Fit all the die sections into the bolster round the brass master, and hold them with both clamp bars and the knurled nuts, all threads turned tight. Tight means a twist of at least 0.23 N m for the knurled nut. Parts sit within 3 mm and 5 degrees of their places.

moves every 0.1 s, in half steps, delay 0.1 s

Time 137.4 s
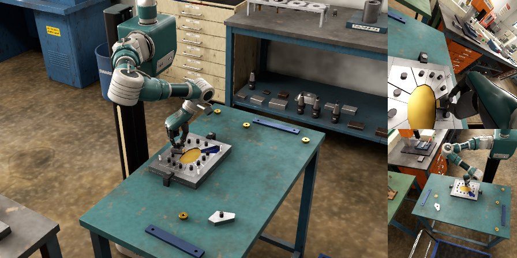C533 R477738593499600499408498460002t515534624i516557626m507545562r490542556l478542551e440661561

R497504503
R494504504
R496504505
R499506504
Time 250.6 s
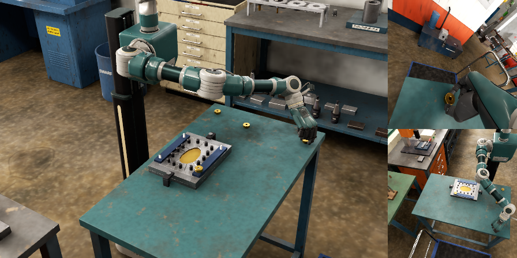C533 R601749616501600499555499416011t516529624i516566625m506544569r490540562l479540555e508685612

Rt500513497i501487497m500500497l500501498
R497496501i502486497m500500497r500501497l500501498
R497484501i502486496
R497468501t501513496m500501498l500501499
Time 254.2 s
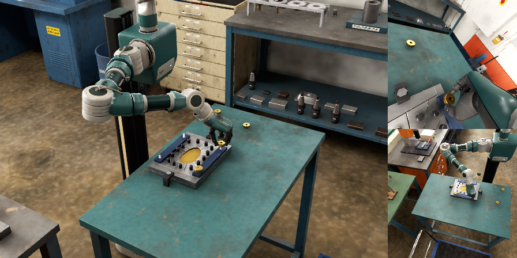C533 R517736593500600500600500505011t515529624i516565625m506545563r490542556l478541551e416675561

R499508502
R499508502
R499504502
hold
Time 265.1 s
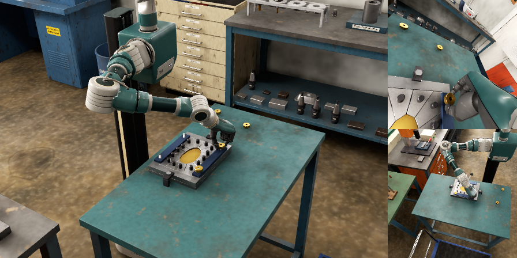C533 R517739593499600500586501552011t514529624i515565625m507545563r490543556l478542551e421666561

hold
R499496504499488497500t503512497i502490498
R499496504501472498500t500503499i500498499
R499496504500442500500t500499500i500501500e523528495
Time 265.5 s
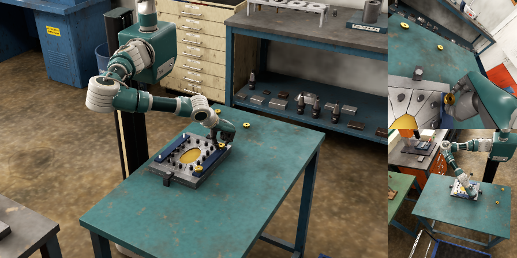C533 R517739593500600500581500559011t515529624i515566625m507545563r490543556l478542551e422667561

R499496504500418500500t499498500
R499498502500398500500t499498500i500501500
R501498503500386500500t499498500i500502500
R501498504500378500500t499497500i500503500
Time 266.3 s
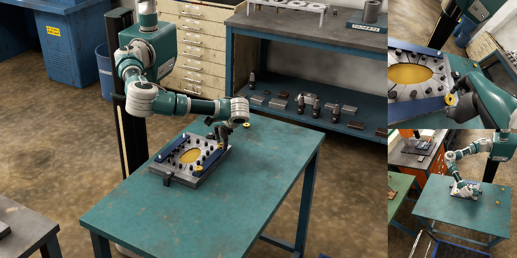C533 R517738593500600500453500588019t514523624i515571625m507545566r490542557l477542552e451672563

R497498501497376501500m500499505r501497504l501499503
R496500501498376499500r500498504
R498498499498376499500m499499503r500499503l500500502
R498500499498376499500r500500502
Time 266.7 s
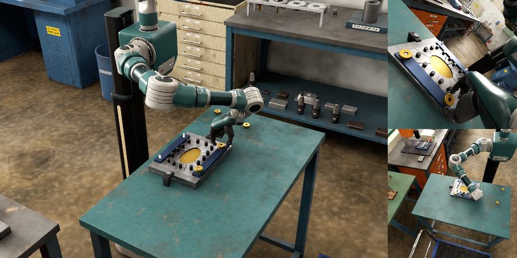C533 R517738593500600500400500509019t515523624i515571625m507543572r490539564l478540557e468670570

R498500499496376499500m500500502r500501501
R498500499496376499500r500501501l501500501
R498498499499376497500r500501501e484472496
R499498502500376500500
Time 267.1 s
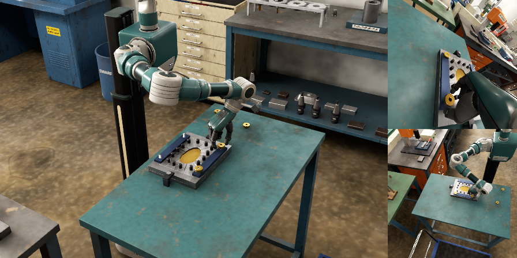C533 R517738593500600499422500437019t515523624i515571625m507543574r490540565l478540559e470667571

R499498502500376500500r500500501l500499501
R499498502500376500500
R499500502501378498500e413482469
R499498502501378498500
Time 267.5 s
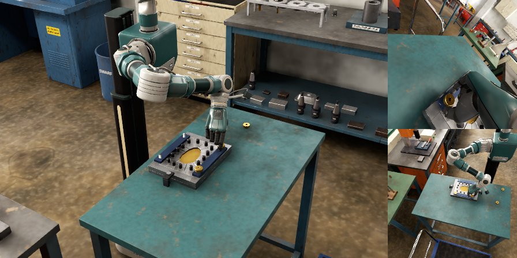C533 R517738593500600500499500400019t515523624i515571625m507543574r490540566l479539560e461663567

R499498502501376498500
R499500502501378498500e366510477
R499500502501384498500
R501500503501392498500
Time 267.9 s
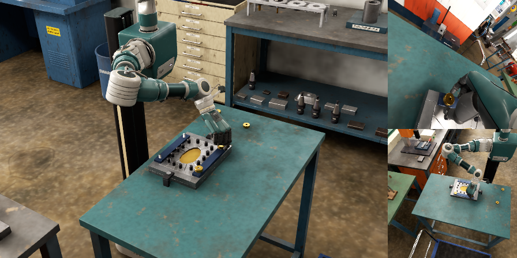C533 R517738593499600500576500435019t515523624i515571625m507543574r490540566l478539560e438662562

R502500501503406499500
R502500501503416499500e444502503
R502500501503430497500
R502498501503458497500
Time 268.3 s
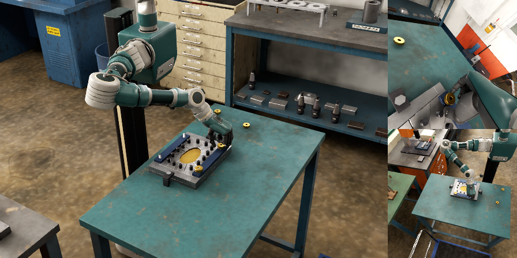C533 R517739593499600499600501495019t515523624i515571625m507543574r490540566l478539560e422664562

hold
R499498502500498500500
hold
Rt500504500i500497500
Rt500505500i500495500
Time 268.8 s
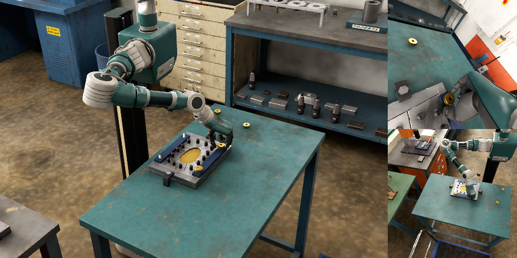C533 R517738593500600500600500507018t515523624i515570625m507543574r490540566l478539560e420663562

R499500504501504498500t500505500i500495500
R499500502501514498500t500505500i500495500e494518500
R499500502500530500500t500499500i500497500e497528497
R497500501499556502500t501506498i501493498m500500499r500500499l500500499e508536494
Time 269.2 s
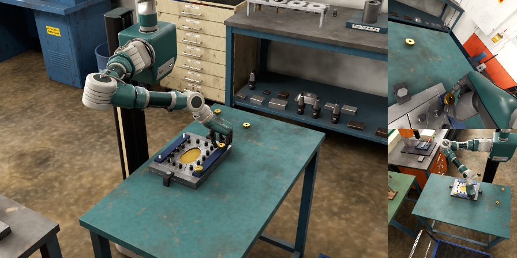C533 R517738593500600500600500497012t515527625i515566626m507543574r490540566l478539560e419666562

R497500503497580501500t501513496i502488496m500500497r500500497l501500497e532528493
R497500503497598501500t502517495i503483494
R499500504498610499500t501515496m500500497r500500497l501501497
R499500504498616499500i502483495m500500497r500500497l501500497
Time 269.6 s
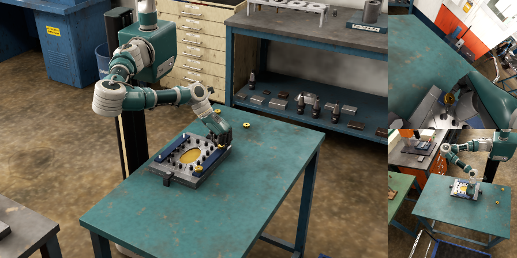C533 R517739593500600500584500445010t515529624i516565625m507543571r490540563l479539557e426670561

R499498504497620501500m500500497r500500497l500500498e627496514
R499498502499624502500m500500497r500500497l500500498
R501500504499624502500e619484534
R500500506499624502500t503517495i502485495m500500497r500501497l500501498e610448544
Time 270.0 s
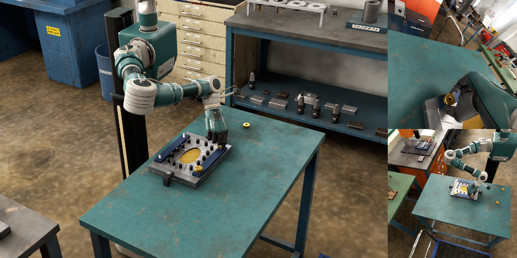C533 R517739593502600501503501400010t514529624i515564625m507544567r490540559l479540554e456670565

R500498506499624504500e595430549
R501498504499626502500m500500497l500501498e569454540
R501498504499626502500t504516495m500501498r499501499
R499498502502626501500
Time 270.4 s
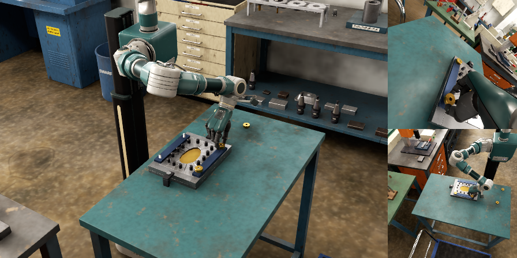C533 R517739593501600499433500426010t514529624i515564625m507544564r490541557l478541552e469661571

R499498502502624501500
R499498502500624500500m500501499r500501499l500501499
R501498503500626500500
R501498503502626501500
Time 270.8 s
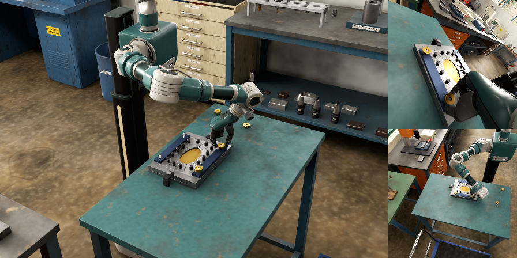C533 R517739593500600498401501515011t515529624i515564625m507545563r490542556l478542551e469667570

R499498502503626499500
R499498502501624498500
R499498502501626498500e415502470
R500498500501626498500
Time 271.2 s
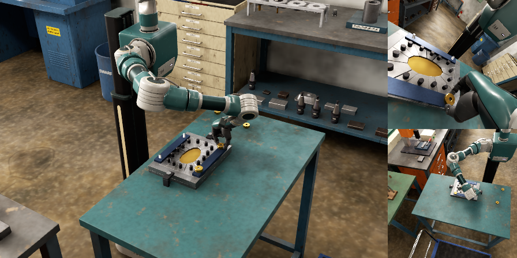C533 R517739593500600498448501586011t514528624i515564625m507545563r490542556l478542551e456669565

R500498500501626498500
R500498500501626498500
R500498500501626498500
R499498502501618498500
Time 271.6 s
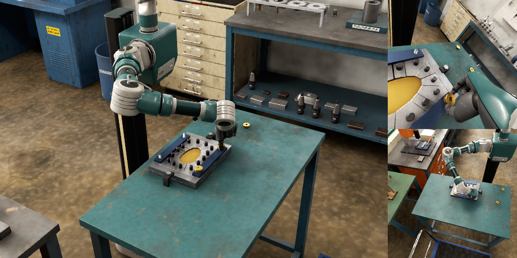C533 R517739593499600498523502597011t514529624i515564625m507545563r490542556l478542551e440670561

R499498502501600498500e419486501
R499498502501586496500
R499498502501570498500
R499498504501540498500
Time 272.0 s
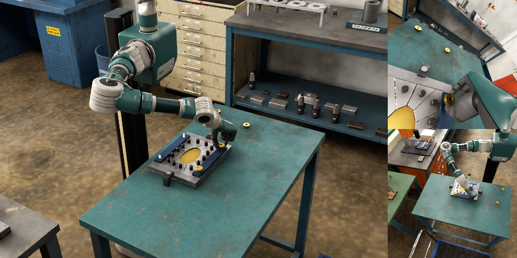C533 R517739593499600500582501557011t514529624i515564625m507545563r490542556l478542551e422667561

R501498504499514497500
hold
hold
R499496504500488500500t503510498i502491498r500501500
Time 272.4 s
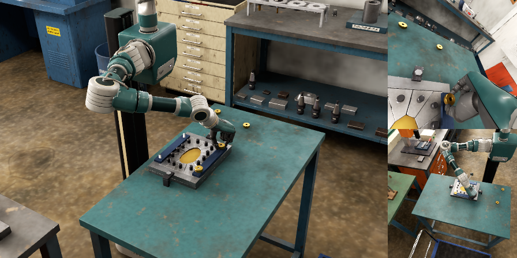C533 R517739593500600500585500552011t514529624i515564625m507545563r490542556l478542551e421667561

R499496502500472500500t500502500i500498500r500501500
R499496502500444500500t500499500i500501500r500499500e521528495
R497494503500420500500t499498500r500499500
R499496504500400500500t499498499i500501499
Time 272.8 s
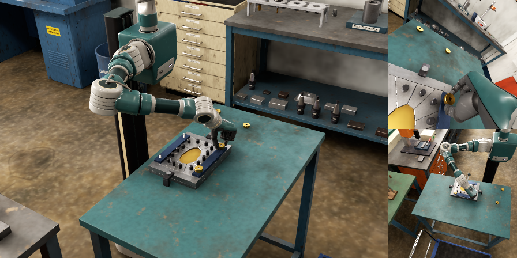C533 R517739593500600499568501573014t515527624i515567626m507545563r490542556l478542551e424669561

R501498503500386500500t499498500i500501500
R501498504500378500500t500497500i501501500
R499498504502376501500t500498500i500502500
R499498504500376500500m500499505r500498502l500499501
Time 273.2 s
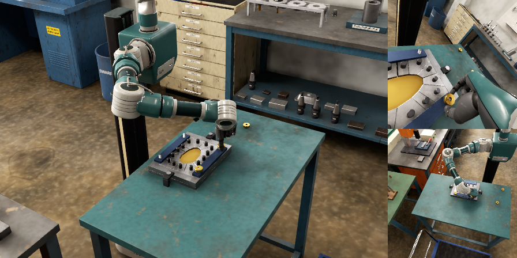C533 R517738593500600499494501600017t514525624i515569625m507545563r490542556l478542551e441672561

R499500504500376500500t501499500i500501500m500499506r500499506l501498505e604492529
R499498502498376499500i500501500m499500506r500499505l500499504
R499498502497376501500m499500506l501499506
R497500501497376501500m500500502r500500502
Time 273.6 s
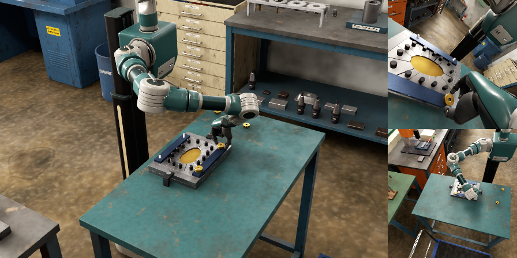C533 R517738593501600500420501560019t515524624i515570625m506544569r490540561l478540555e460671566

R497500501498376499500m500500502r500500502l501499504
R498498499498376499500m500500502r500500502l500500502
R498498499496376499500m500499503r500500502l500500501
R498500499496376499500m500500502r500500502
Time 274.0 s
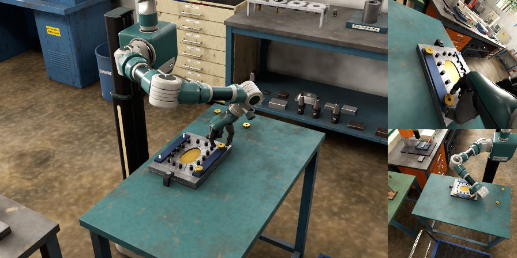C533 R517738593500600500403500476019t515523624i515571625m506544572r490540564l479539559e469670570

R498500499498376499500m500500501r500500502e483472494
R498498499498376499500
R500498500500376500500
R499498502500376500500e436476477
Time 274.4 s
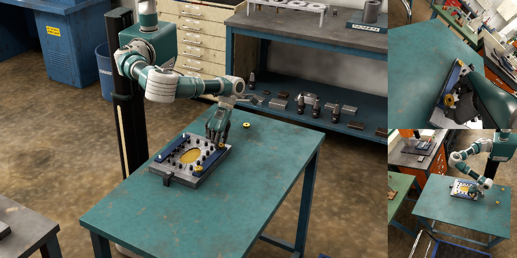C533 R517738593500600499457500410019t515523624i515571625m506544574r490540566l479539559e467665570

R499498502501378498500
R499498502501378498500
R499498502501376498500e378502473
R499500502500378500500
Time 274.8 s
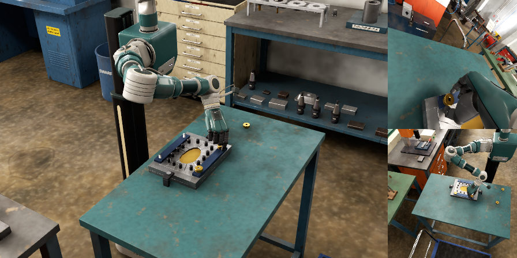C533 R517738593500600500541500409019t515523624i515571625m506544574r490540566l479539559e451661564

R501500503501382498500
R501500503501392498500e388518494
R502500501501406496500
R501502503503418499500
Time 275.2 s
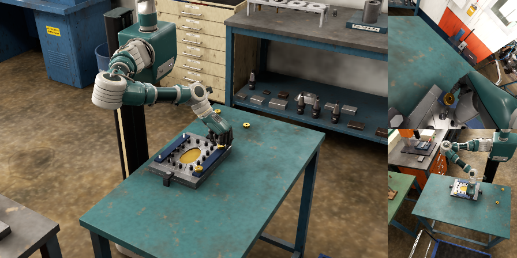C533 R517738593499600499594500467019t515523624i515571625m506544574r490540566l479539559e427664561

R502502501503430499500
R502498501503456499500e486494503
hold
R499500502501498498500
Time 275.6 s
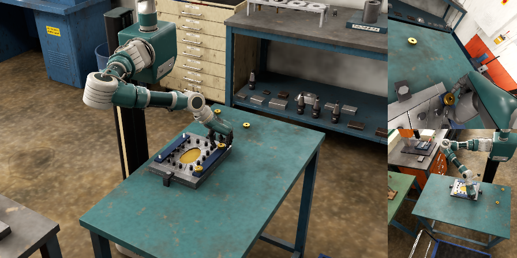C533 R517739593499600500600501507019t515523624i515571625m506544574r490540566l479539559e420664562

R499500502
hold
Rt500502500i500497500
Rt500503500i500495500
R499498504500504500500e494510500
